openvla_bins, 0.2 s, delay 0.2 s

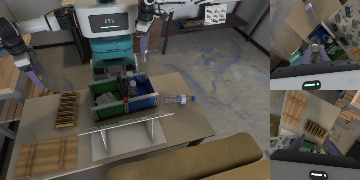R -457 -52 715, -1 62 79, -48 -69 54, 90. L 48 -214 787, 0 62 78, -34 74 -58, 32. Base. Camera 1616, 1 -62 -79

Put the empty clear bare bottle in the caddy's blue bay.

128 128 128 128 128 128 178 127 140 145 128 128 128 51 128 128 128
